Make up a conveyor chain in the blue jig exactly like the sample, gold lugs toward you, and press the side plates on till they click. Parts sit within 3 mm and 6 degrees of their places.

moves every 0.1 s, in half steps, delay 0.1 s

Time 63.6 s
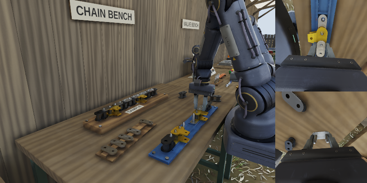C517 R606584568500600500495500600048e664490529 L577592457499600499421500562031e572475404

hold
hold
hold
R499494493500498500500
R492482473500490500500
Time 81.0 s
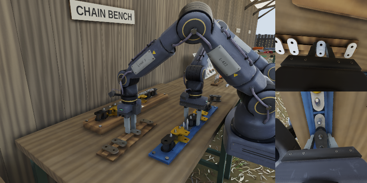C517 R563601437500600500420500560045e602498488 L492600421500600501555500584031e543495382

R503464499
R505434502 L505494502500498500500
R517424521500506500500 L512468503500488500500
R533430543500514500508 L524438506500476500500
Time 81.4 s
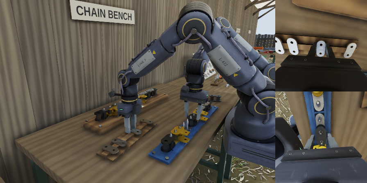C517 R563592437500600500420500560045e605495490 L493600421500600501554499584031e543495383

R554458570500524500500 L554426515500462500500
R567486591500530500500 L586436523500450500500
R573498602500536500500 L608458528500440500500
R574500600500540500500 L617478532498432499500
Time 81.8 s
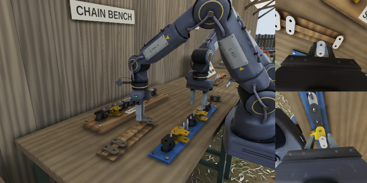C517 R574584453500600500433500574051e620486499 L506586425499600501525499597031e554486382

R574500600500544500500 L622492532499428497500
R574500600500546500500e597476534 L621496534501426498500
R574498600501548498500 L620498531500428500500
R574498600501548498500 L622498532500428500500
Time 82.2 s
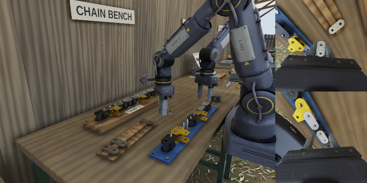C517 R588584472499600500456500590053e641479507 L528585431500600500480500598031e567478382

R573500598500548500500 L615498531501434498500
R574500600500546500500 L610498529501440498500
R573500602501546498500 L600500526501450498500
R572498599501544498500 L584502522500460500500
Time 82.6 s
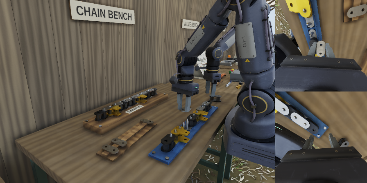C517 R605585496499600499494501600053e662476507 L555584438499600500434500575031e574475382

R571500597500540500500 L561512516501472498500
R568502593502536501500 L539518511501482498500
R558512578503530499500 L518514504501490498500
R546524564503524499500 L506504501500496500500
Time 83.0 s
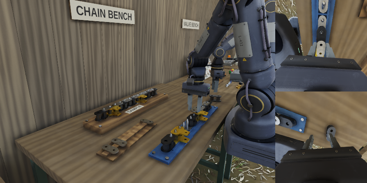C517 R620585516499600499523501597053e676474502 L566587441500600500421500561031e575474385

R529534539501516498500
R515536520500510500500
R504524506 L501500498
hold
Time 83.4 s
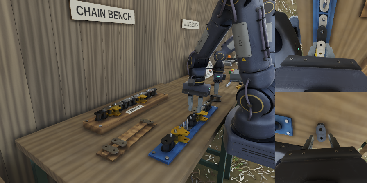C517 R625592524499600499533501594053e675475505 L566588441500600500420500561031e574474386

hold
hold
hold
hold
R499500497 L499500497
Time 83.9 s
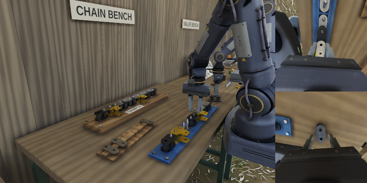C517 R625593524499600500533501594053e674475506 L566588441500600500420500561031e574474386

hold
hold
R502498496500502500500
hold
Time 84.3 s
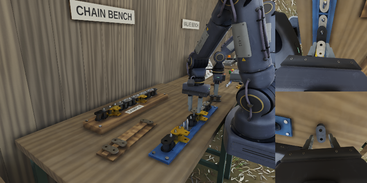C517 R625593524499600500533500594053e674475506 L566588441500600500420500561031e574474386

R503500499
R503516499501500498500 L501504498499502502500
R503532499 L501510498499504502500
R501540498 L500514500
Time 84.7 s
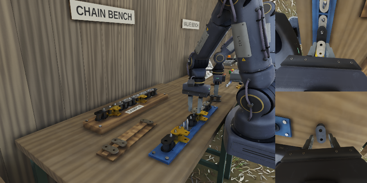C517 R625595523500600500534500594053e673476507 L566589441499600499421500561031e574474387

R501540498 L500514500500502500500
R502532496502502501500 L501512498
R502524496502502501460 L501510498502500501510
R503514499500500500460
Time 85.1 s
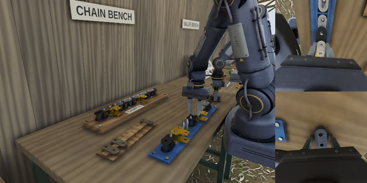C517 R625603523500600500535500594053e667478513 L566592441499600499422500562031e572475389

R500506500500500500460
R500502500
R501500498500500500460
R501498498500500500490
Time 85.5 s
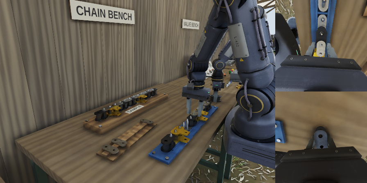C517 R625604523500600500535500594036e665479514 L566592441499600500422499562041e572475390

R501498498500500500490 L502496496
R503498499500500500490 L494472493500504500500
R502494496500498500500 L481452487500510500500
R497466492500494500500 L447462472500520500500
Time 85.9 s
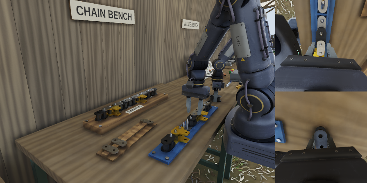C517 R625604524500600500535500594036e665479514 L565588441499600500423499564041e573474387

R489436484499488497500 L414486458500532500500
R473420462499482497500 L396498448500540500500
R455420439497476497500 L393498446500546500500
R442438418497470497500 L393498444500552500500
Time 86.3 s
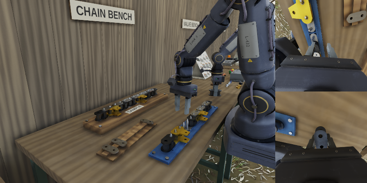C517 R621592518502600500525500597036e671476508 L547585432500600500440500580041e575474380

R435460406495468498500 L392500443499556502500
R430480401495466498500 L393500446499558502500e466518494
R430490401495466498500 L394500447499558502500
R428496401493464497500 L394500447499558502500
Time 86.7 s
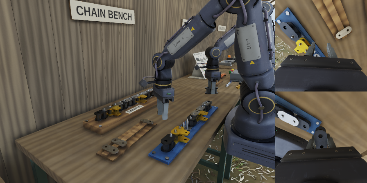C517 R609584501504600498504502600036e666475507 L526585422500600500472500596041e570477379

R429498399493462497500 L394498447499560502500
R430500401493462497500e397526511 L395498450500558500500
R429500399492462499500 L394500447500556500500
R428500401492462499500 L400506449499550502500
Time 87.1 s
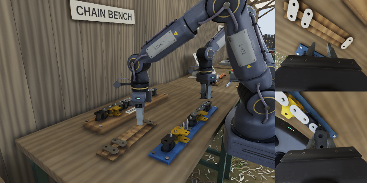C517 R591584477509599494474508596036e646479510 L500585409500600501519499598041e560483378

R432498402492462499500 L409510453499542502500
R431498400492464499500 L423524462499536502500
R430498401492464499500 L444538473499528502500
R431498404491466500500 L470542484499520502500
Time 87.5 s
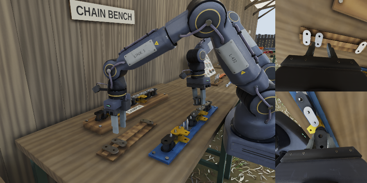C517 R576584456513599492449514585036e624487505 L482589400500600500547499588041e548492377

R432498402491468500500 L486536492499514502500
R433498403491470500500 L496520498
R436498408493472501500 L502506501
R441498420493478501500 L504498502500500500500
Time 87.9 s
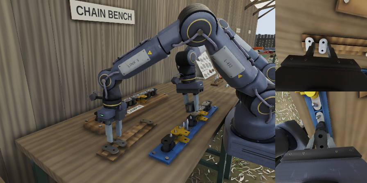C517 R561585436516598489431519569036e606496494 L478596399500600500554500584041e543497377

R455500434496484500500e454546451
R466510452496488500500
R480518471497492501500
R491512485
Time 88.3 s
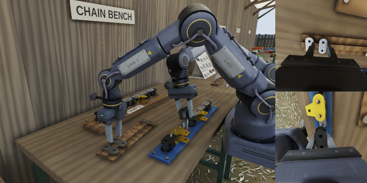C517 R551586423518598488423521560036e596506483 L478596399500600500554500584041e543497377

hold
hold
hold
hold
hold
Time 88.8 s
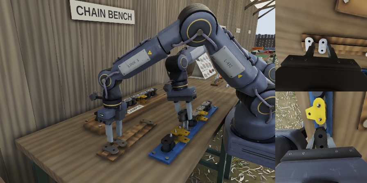C517 R550588422517598488422521560036e594508482 L478596399500600500554500584041e543497377

R505496502 L504498502
hold
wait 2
R504506502 L507502505
R504514502499498502500 L509506510
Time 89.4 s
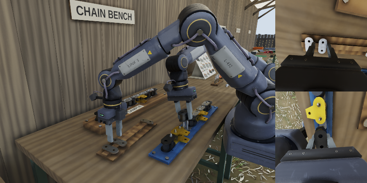C517 R551587422517598488423521560036e594507482 L479596399500600500554500584041e543497377

R504520502 L507510510
R504518502 L505512504
R504512502 L504512502
R504506502501500503500 L503510499
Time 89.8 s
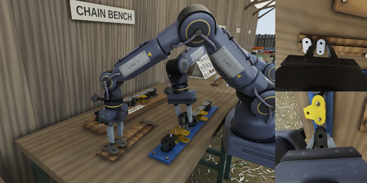C517 R551591422517598488422521559036e594509482 L479598400500600500554500584041e542497377

R504502502506500507500 L502506501
R504500500510500513500 L502502501500500500460
R504500500515500520500 L502500501
R504498500519500526500
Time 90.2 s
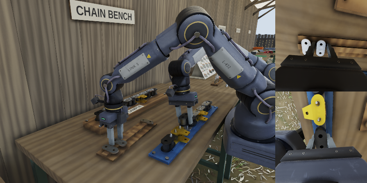C517 R551593422512599491421515560036e595507481 L479600400500600500554500584041e541498378

R504498502513500519500
hold
hold
R502496501
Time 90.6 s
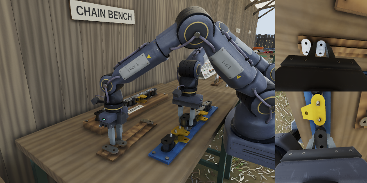C517 R551593422499600500420499560036e598502476 L479600400500600500554500584031e541499378

hold
hold
R502510501
R502524501
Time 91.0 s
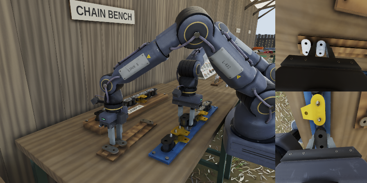C517 R551593422500600500420500560036e598502476 L479600400500600500554500584031e541499378

R504530502
R504526502
R502518501
R502512501500500500510
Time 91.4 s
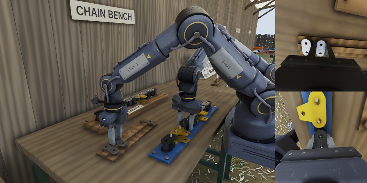C517 R551599422499600500420500560036e596504476 L479600400500600500554500584031e541498378

R504506502500500500509
hold
hold
R503492499 L504492500500498500500
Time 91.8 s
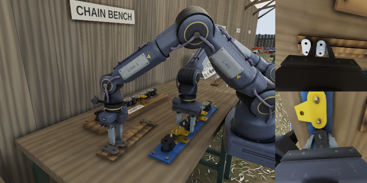C517 R551601422500600500420500560046e596505475 L479600400500600500554500584031e541498378

R503464499 L513464499500484500500
R504432502500500500468 L525436498500466500500
R513412515 L552428497500446500500
R527414534 L577440494500434500500
